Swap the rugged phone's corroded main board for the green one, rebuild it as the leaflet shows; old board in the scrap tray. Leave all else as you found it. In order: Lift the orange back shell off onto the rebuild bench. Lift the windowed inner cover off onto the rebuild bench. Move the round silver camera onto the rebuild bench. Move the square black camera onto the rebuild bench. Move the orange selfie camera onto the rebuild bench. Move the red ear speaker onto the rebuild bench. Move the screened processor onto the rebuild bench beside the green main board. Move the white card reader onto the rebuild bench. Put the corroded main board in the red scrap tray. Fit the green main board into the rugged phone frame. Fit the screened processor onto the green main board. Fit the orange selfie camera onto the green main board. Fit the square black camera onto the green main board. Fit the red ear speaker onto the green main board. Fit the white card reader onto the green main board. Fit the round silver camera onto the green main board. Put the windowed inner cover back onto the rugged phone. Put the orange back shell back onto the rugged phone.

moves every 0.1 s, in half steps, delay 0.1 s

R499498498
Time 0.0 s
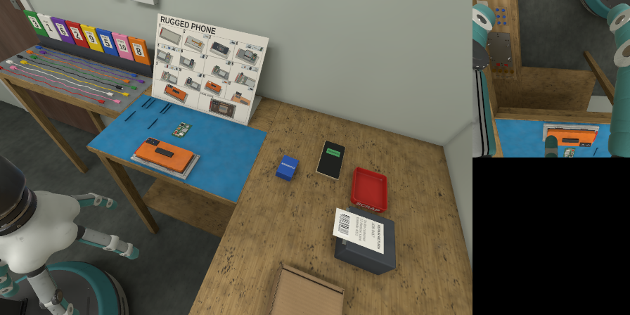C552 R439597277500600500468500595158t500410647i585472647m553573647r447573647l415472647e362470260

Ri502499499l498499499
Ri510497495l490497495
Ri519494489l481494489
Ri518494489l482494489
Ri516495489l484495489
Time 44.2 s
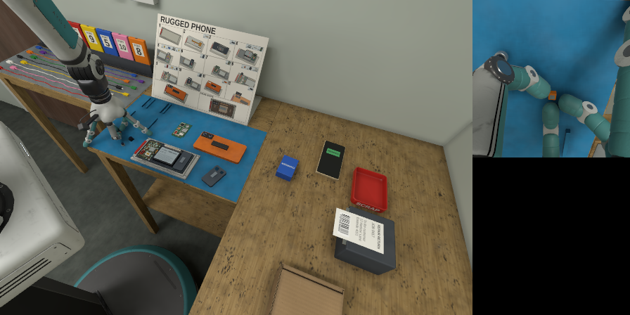C552 R403647392501600500470500595016t500484633i604466637m510513634r491512633l398467638e404493346

R501486497i503499497l489497490
R503472494500502500500i504498496l493498494
R517462482500512500500
R533460469500524500500
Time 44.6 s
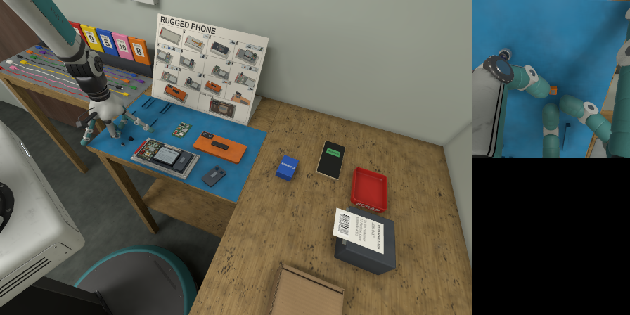C552 R404643391501600500472500596017t500484633i605466636m510513633r490513632l388464630e405491344

R553468454500536500500l499500499
R565480443500546500500
R570492436500550500500
R572498435500550500500
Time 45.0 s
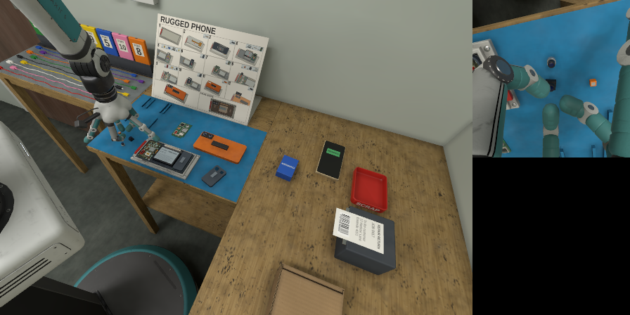C552 R415638381500600500500500600017t500484633i606465635m510513633r490513632l387464629e410484337

R566498440500546500500
R555498450500540500500
R538498464499528498500
R524498476499516498500
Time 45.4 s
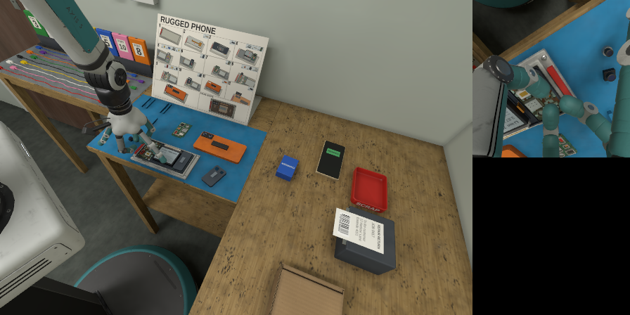C552 R428638370500600500531500595017t500484633i606465635m510513633r490513632l387464629e419481332

hold
R503498496500502500500
hold
hold
R500506496
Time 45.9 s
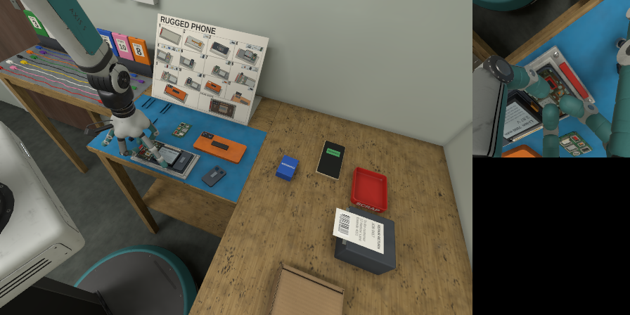C552 R430638368500600500536500593017t500484633i606465635m510513633r490513632l387464629e420480331

R500514496
R501520497500502500500
R500522500
R499518498
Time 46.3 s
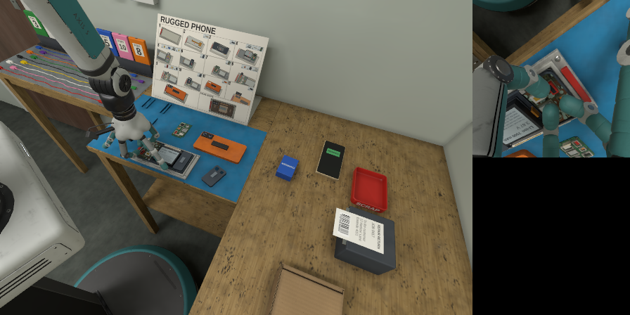C552 R430641368500600500536500593017t500484633i606465635m510513633r490513632l387464629e421482334

R500510496
R501504497
hold
Rr500501501
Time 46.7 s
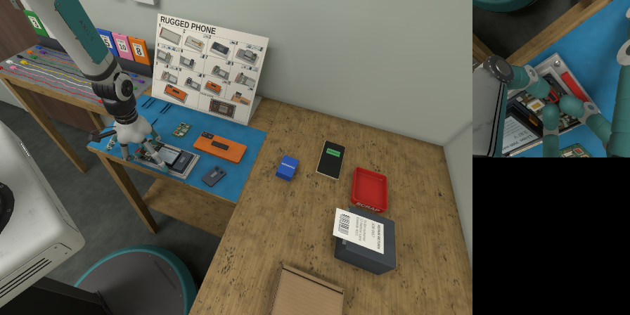C552 R430644368500600500537500593016t500484633i606465635m510513633r491512632l387464629e422484336

hold
hold
Rt500502500i507498494m499499500r500500501
Rt500505500m497496500r502497501
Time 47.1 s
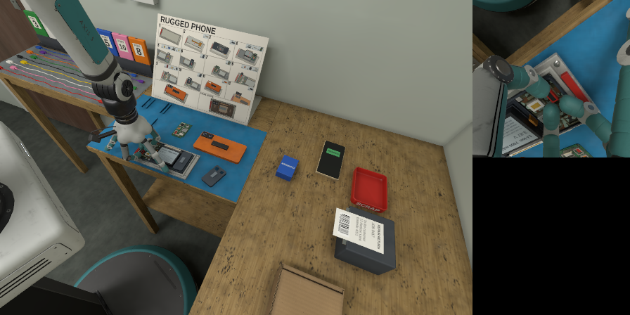C552 R430644368500600500537500593016t500484633i606465635m510513633r491512632l387464629e422484336

Rt500505500
Rt500505500m497496500r502497501
Rt500502498m499499499r500499499l501500500
Ri499501501m499499498r501498498l504501503
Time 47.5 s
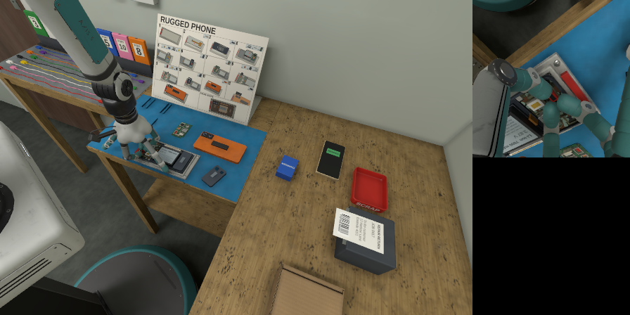C552 R430643368500600500537500593011t500487634i612463630m509511634r492511633l387464629e422484336

R501500497i497501503l506501505
R501492497r501499498l503501503
R501484497i497501503l503501503
R499474498l504501504
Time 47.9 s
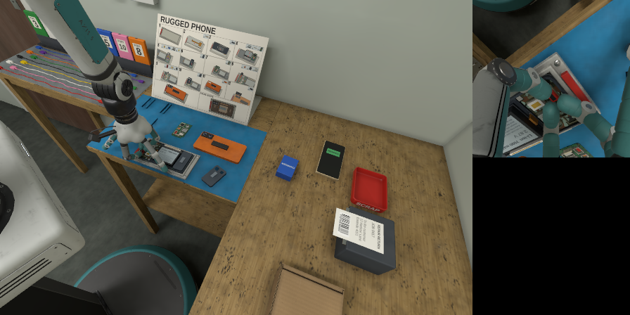C552 R430643368500600500537500593012t500487633i611464631m509511633r492511633l391465632e422484335

R499468498
R498478496
R501490497l499500499
hold
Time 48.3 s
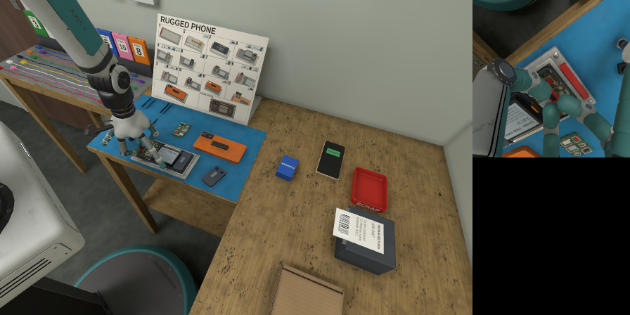C552 R430638368500600500537500593012t500487633i608465633m509511633r492511632l395466636e420481331

hold
R490498503500502500500
R477498508500506500500
R455498517500510500500
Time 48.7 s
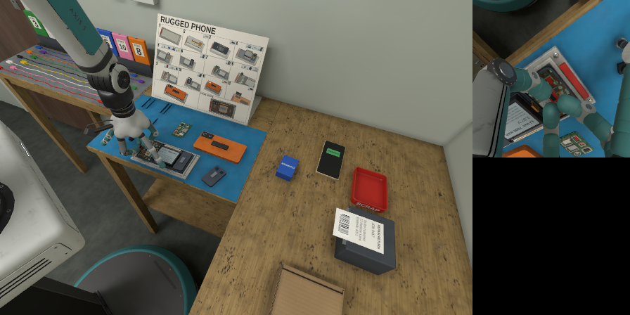C552 R430638368500600500537500593012t500487633i608465633m509511633r492511632l396466637e420480331

R435500527500514500500
R416502538500518500500
R407504542501522502500
R411510541501522502500
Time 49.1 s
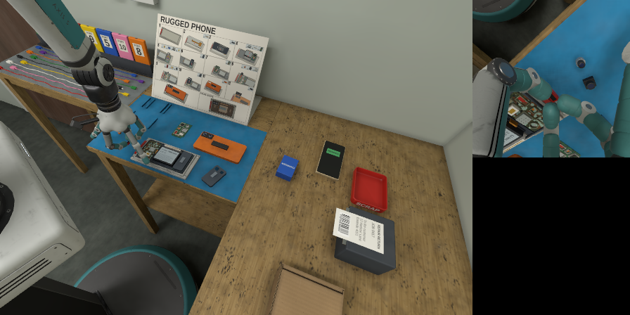C552 R419638373501600499545500589012t500487633i608465633m509511633r492511632l396466637e412482335

R423522534501518502500
R448530521501512502500
R473532510501506502500
R492526502
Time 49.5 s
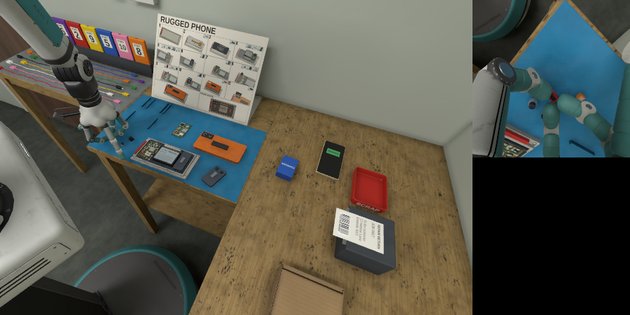C552 R401643382500600499558500582012t500487633i608465633m509511633r492511632l396466637e403487341

R499516498
R501506497
hold
hold
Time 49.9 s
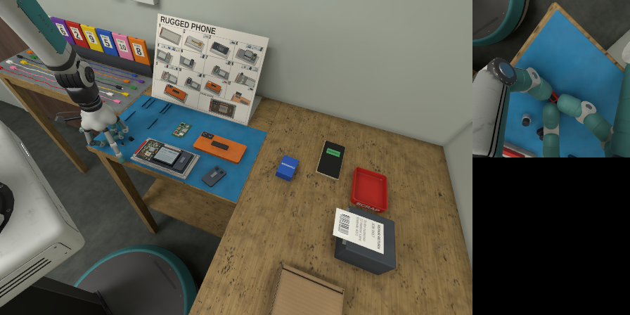C552 R399647382500600500558500581012t500487633i608465633m509512633r492511632l396466637e402490344

Rt500501499m499499499r501499499l498499499
Rt500500501m500499500r500499500l499500500
Rt500499500m500501500r500501500
Rm501501500r499501500
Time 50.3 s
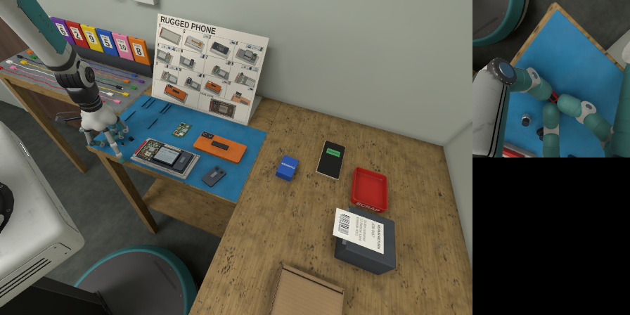C552 R400647382500600500558500581012t500487633i608465633m509511633r492511632l395466636e402490344

Rt500498500m501502500r499502500
Rt500495500i502499498m503503500r497504500l496499497
Rt500495500i503499497m502503500l495498496
Ri504499497
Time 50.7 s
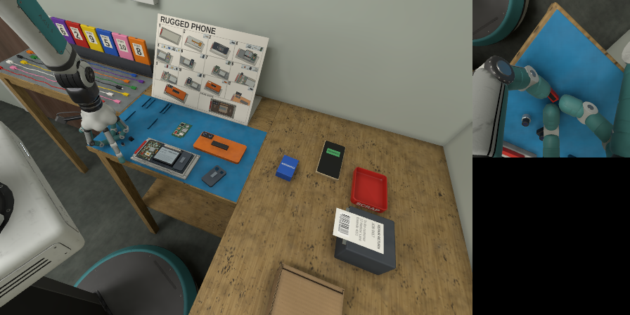C552 R400647382500600500558500581018t500483633i609465633m510514633r490514632l395466636e402490344

Rt500498500l496498496
Ri504499496l496498496
R501492497i502499498
R501482497
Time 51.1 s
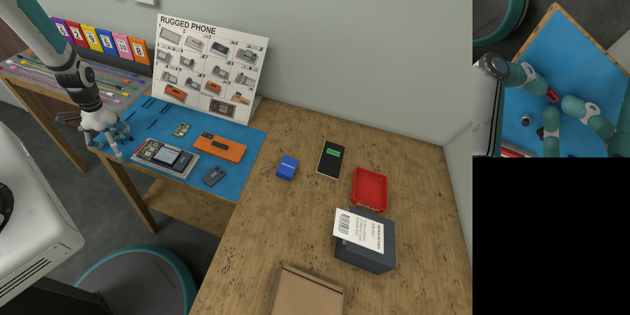C552 R400647382500600500558500581022t500481633i611464631m511515633r489516632l392465634e402490344

R509470495500496500500l496499496
R525462491499486498500
R544464486499472498500
R562474481497460499500l498499498
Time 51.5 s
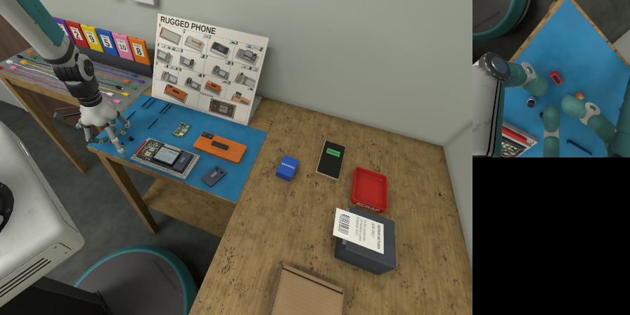C552 R403641381500600499552500585022t500481633i613463629m511515633r489516632l391464633e404486340

R575484476497452499500
R582494475497448499500
R584498474496448497500l496499496
R582498475496448497500
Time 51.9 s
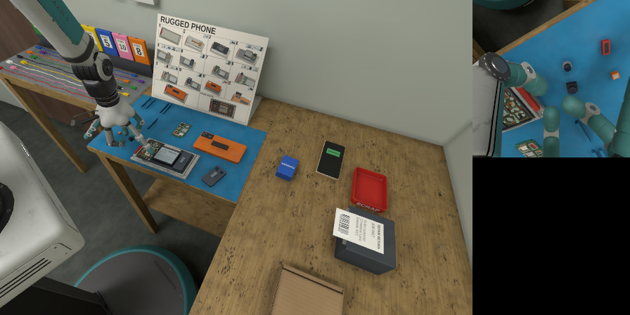C552 R419638377501600498519502598022t500481633i613463629m511515633r489516632l392464633e412483336

R575498476496450500500
R566498479496456500500
R550500483497468499500
R532498488499480498500
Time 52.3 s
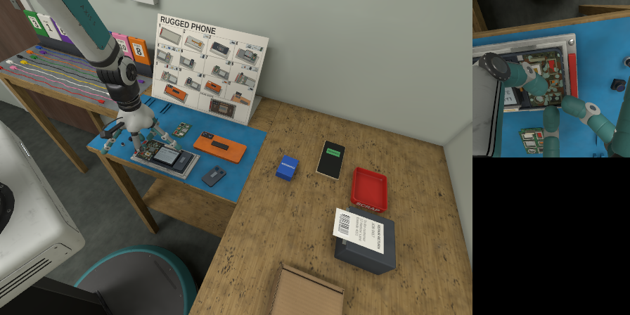C552 R434638372502600495485505599022t500481633i613463629m511515633r489516632l392465633e421483334

R517498493499488498500
R507498496
hold
hold
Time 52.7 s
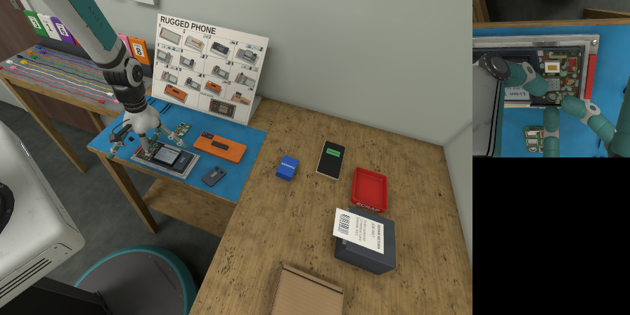C552 R438638371503600495478506597022t500481633i613463629m511515633r489516632l392465633e423483334

hold
R499506498
R501514497
R501520497
R501520497
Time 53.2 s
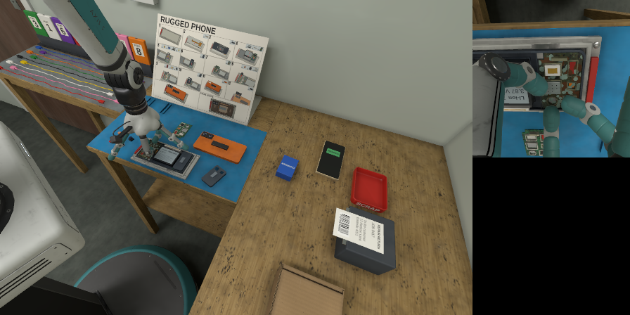C552 R438640371503600495478506597022t500481633i613463629m511515633r489516632l392465633e424484335

R499516498
R499510498
hold
Rl498500498
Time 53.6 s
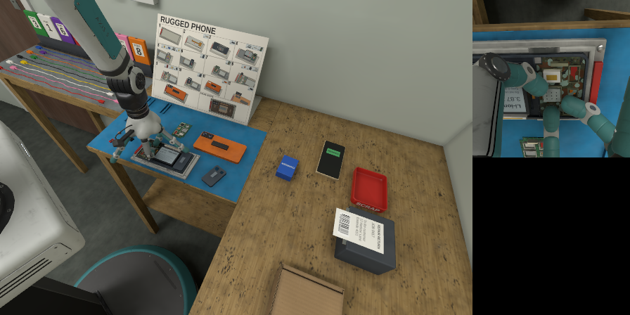C552 R438643371503600495478506597022t500481632i613463629m511515633r489516632l392465633e424486337

Rl497499497
hold
Rt500499501l496499496
R501500497t500501501m499498500r501499500l494498495
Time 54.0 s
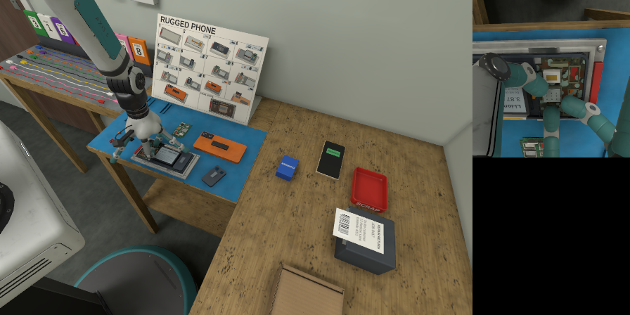C552 R438643371503600495478506597022t500481632i613463629m511515633r489516632l392465633e424487338

Rt500504501m497496500r503496501l495499495
Rl496499496
Rt500504501m497496500r503496500l497499497
Rt500499500m500500499r503495499
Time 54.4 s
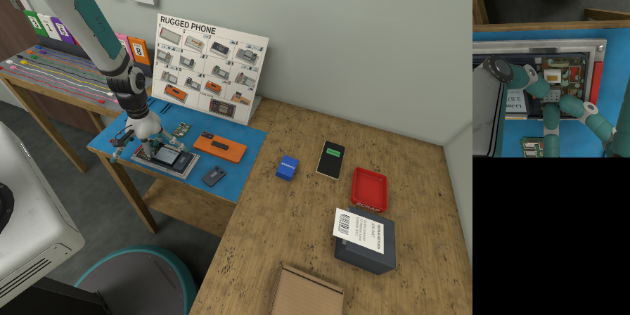C552 R438643371503600495478506597017t500484633i613463629m510514634r491513633l391465632e425486337

Rr503495499
Rr503496500
Rt500503499i499501501m498497499r501499499l498499498
Ri497501503m498497499l501500500
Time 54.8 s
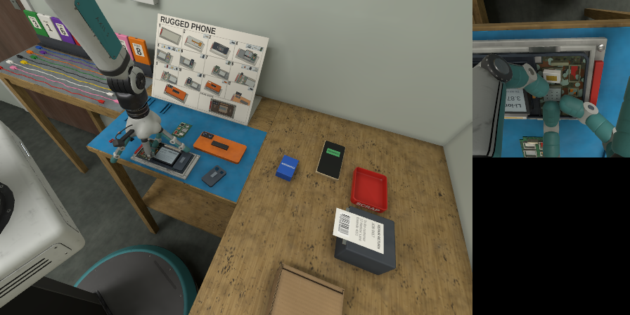C552 R438643372503600495478506597015t500482633i613463629m510514633r493509633l390464632e425487338

R500494496i496501504r499500499l501500501
R498486496i496501504l501500501
R499474498
R501468497
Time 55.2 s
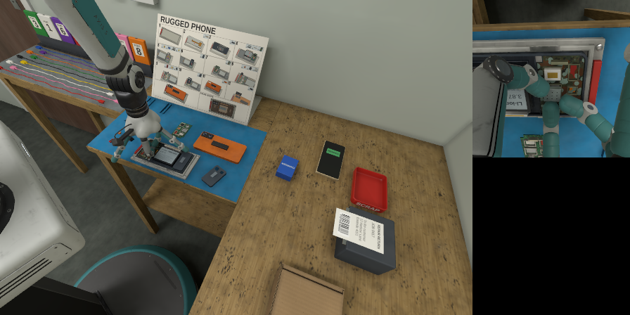C552 R438642371503600495478506597015t500483633i609464633m509514634r492510633l392465634e424486337

R501476497l501500500
hold
hold
Rm499496497l503502503
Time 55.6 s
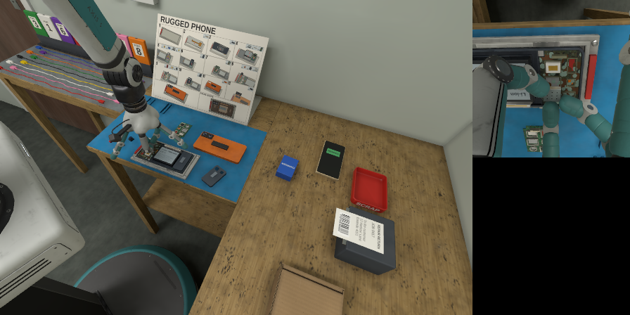C552 R438638371503600495478505597015t500483633i606465635m509514634r492510633l393465634e423483333

R500498500
R502498508
R505498522500498500500r502499498l501500501
R512498548501496502500m498498499l499499499
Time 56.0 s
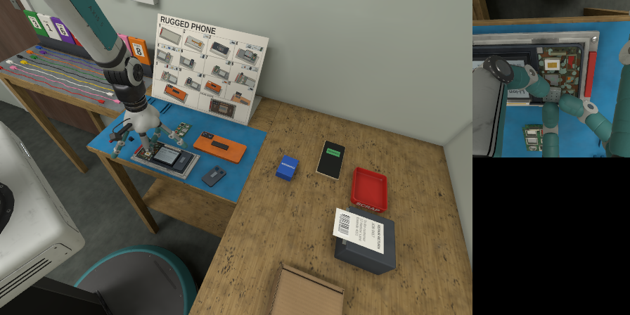C552 R438638372503600495478506597015t500484633i606465635m510512633r491511633l395466636e423483334

R517498570501496502500l498499498
R521500591501496502500
R522504601500494500500
R521512600500494500500
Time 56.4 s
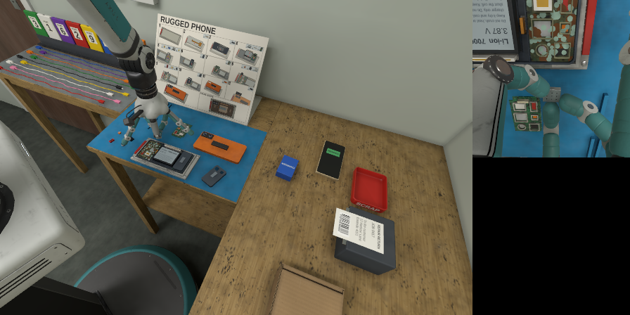C552 R442638389502600495475505597015t500484633i606465635m510512633r492511633l397466637e425488339

R518522585501496502500
R511530555
R507532526m497499498l495499496
R501524506502498499500
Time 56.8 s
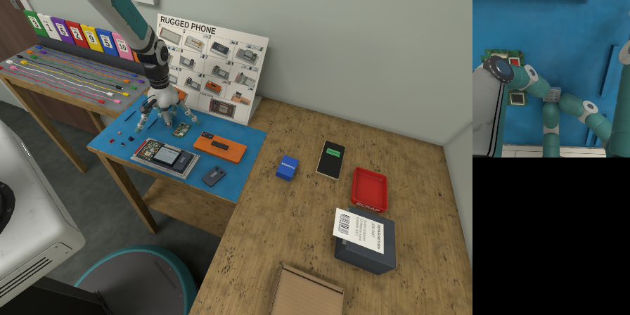C552 R445644405501600494473506596015t500484633i606465635m510512633r492511633l397467638e427499348

R500514500
hold
R501500497
hold
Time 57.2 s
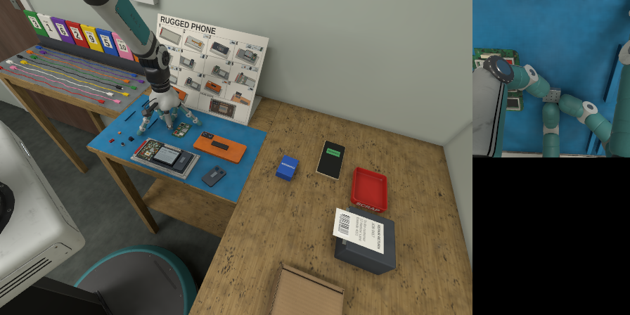C552 R445647406502600495472505596015t500484633i606465635m510513633r492511633l395466636e427502350

hold
Rt500501499m499499499r501499499l499499499
Rt500499500i501500500m500499500r500499500l499500500
Rm500501500r500501500
Rt500499500m501501500r499501500
Rt500498500i501499499m501502500r498503500l498499499
Rt500497500i504499497m502503500r497504500l495498496
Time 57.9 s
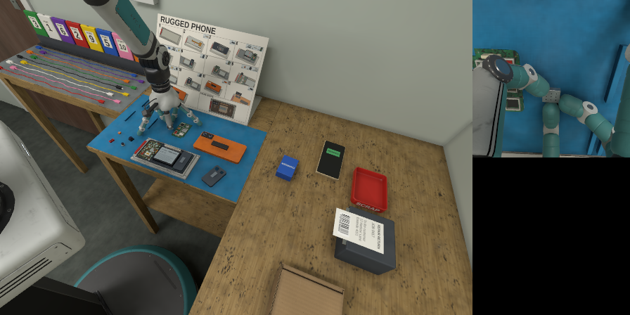C552 R445647406502600495472505596016t500483633i606465635m510513633r491511633l395467636e427502350

Rt500498499i505498496l495498495
Ri504499496l495498496
Ri503499497
hold
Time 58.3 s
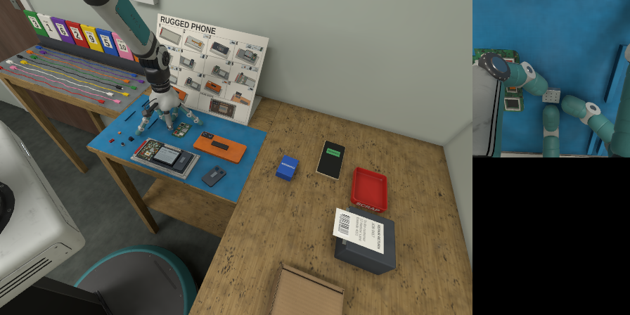C552 R445647406502600495472505596022t500480633i611464631m511515633r489515633l392465633e427502350

R501492497i504499496l497499497
R501482497
R497470486
R490462464502498499500
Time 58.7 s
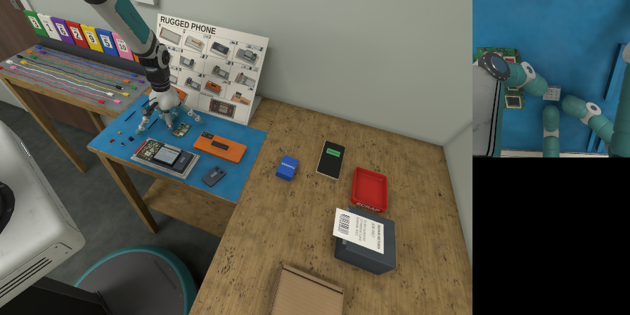C552 R445645406502600495472505596023t500480632i610464632m512516633r489515633l388464630e427501350

R485462438502494499500
R480472411504490498500
R476484395504490498500
R474492387504490498500
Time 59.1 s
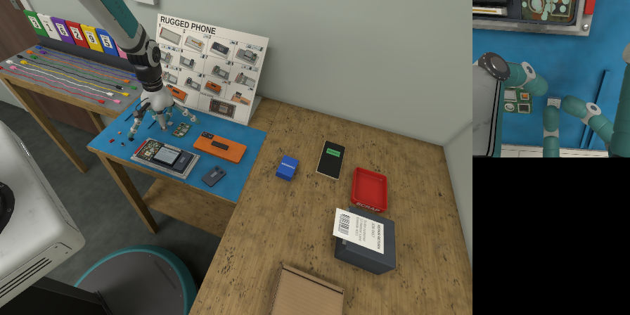C552 R442639394503600497468504595023t500480632i610464632m512516633r489515633l387464629e425491342

R475498393503488496500
R478500407503490496500
R483498430502494499500
R489498454500496500500
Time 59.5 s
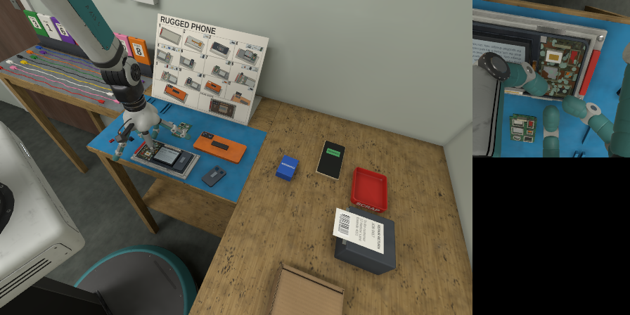C552 R437638372505600500461502592023t500480632i610464632m512516633r489515633l387464629e422482333

R495498473
hold
R500498496500500500500
hold
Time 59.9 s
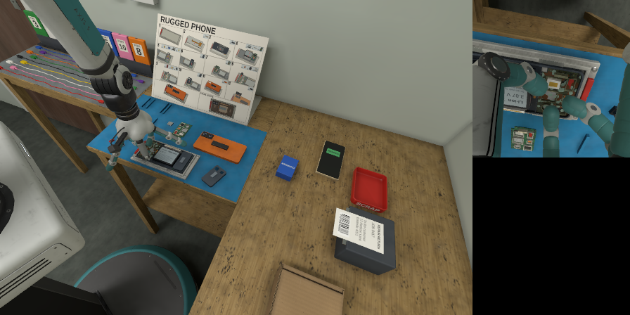C552 R436638366505600500459502591023t500480632i610464632m512516633r489515633l387464629e422480331

hold
R501506497i502499498m499499499r501499499
R499514498t500503498i501499499m498497498r502497498l502501502
R499520498500502500500t500501500i503499498m499499500r501499500l500499500
R501522497t500503498i501500499m498498498r502498498l502501502
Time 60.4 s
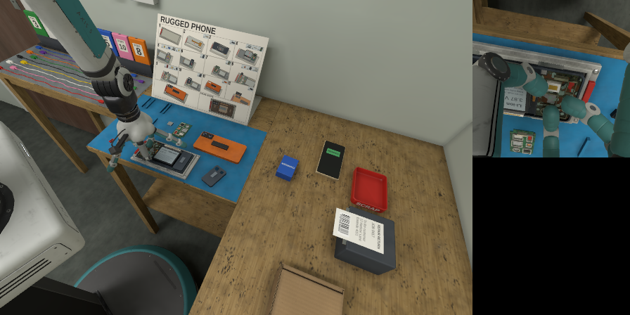C552 R436640366505600500459502591020t500482632i610464632m511514632r490514632l388464630e422481332

R501518497t500505497i497501502m497496497r503496497l506502505
R501512497t500500501i502499498m500500501r500501501l500500499
Rl498499498
Ri507498494
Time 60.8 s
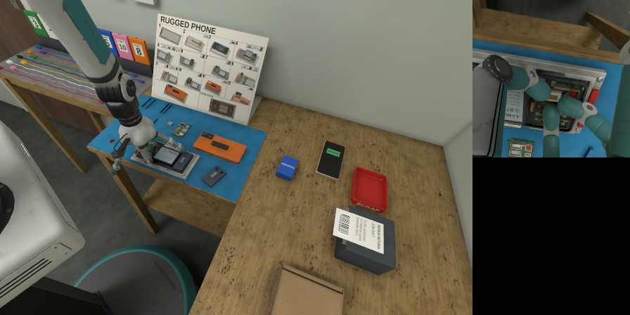C552 R436644366505600500460502592015t500484631i608465633m509512630r491512631l391465632e423484335

Ri503499497m502503503
Ri501500499
Ri501500499m502504503
Rt500502500m501501502r501498500
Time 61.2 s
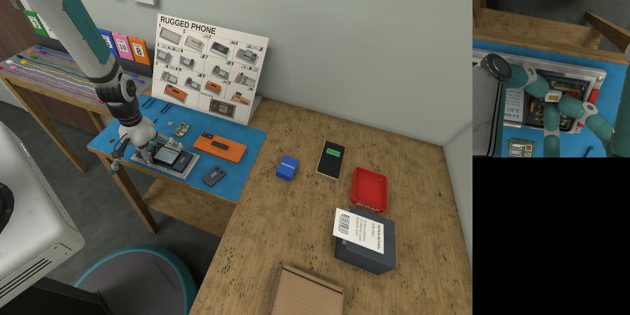C552 R436644366505600500460502592018t500482632i611464631m509513631r490514633l387463629e423484335

Rt500505500m498498502r503496500
Rm497496500
Rt500505500m497496500r503495500
Rt500500499m500499500r503495500
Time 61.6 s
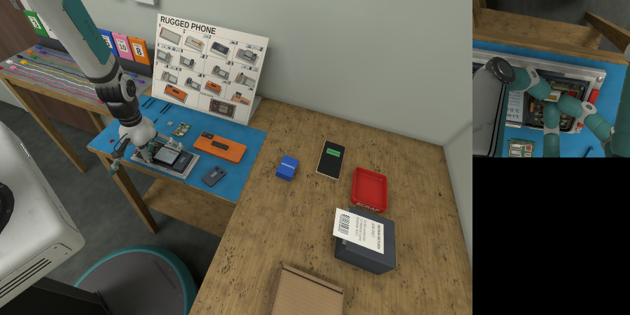C552 R436644366505600500460502592013t500486633i611464631m508512633r492511633l387463629e423484335

Rt500500499m500500499
Rt500503498i501500499m499498498r501499498l501500501
Ri499500501l504502504
Ri498501502l505502505
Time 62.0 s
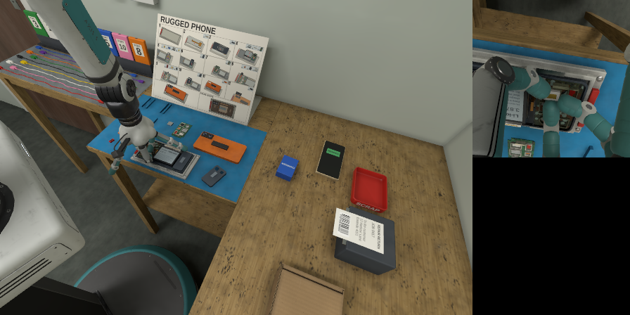C552 R436644366505600500460502592011t500485633i611464631m509512633r493509634l387463629e423484335

R499492498
R499484498i498500501
R499474498
R501468497
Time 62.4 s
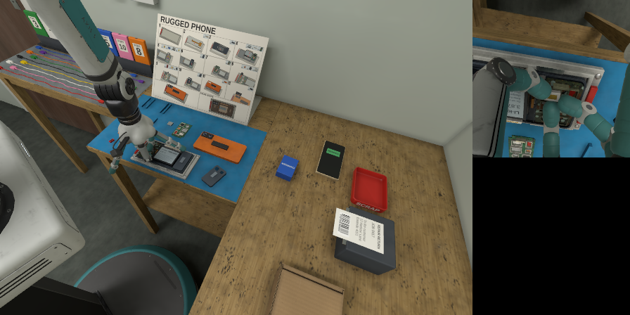C552 R436642366505600500460502592012t500486633i608465634m509513633r493510633l392465634e423483334

R500476496i496501503
hold
hold
hold
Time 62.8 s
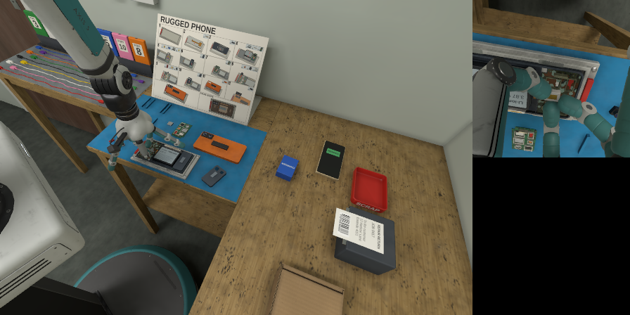C552 R435638366505600500460502592012t500486633i605466636m509513633r493510633l392465634e422480331

R495498507500496500500
R486498521500490500500
R474498541499478503500
R463500558499470503500
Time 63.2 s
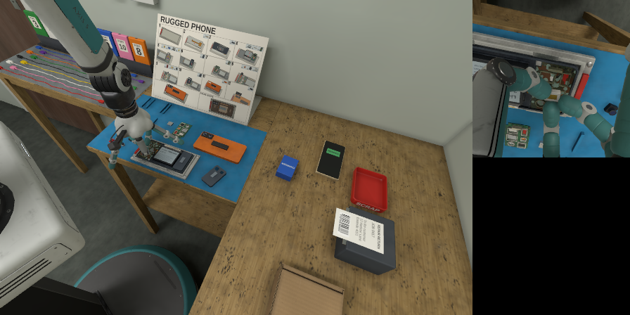C552 R434638368505600500457502590012t500486633i604466637m509513633r493510633l392465634e421481331

R452500573497462504500
R446502583497458504500
R447510580497458504500
R455520569500462504500
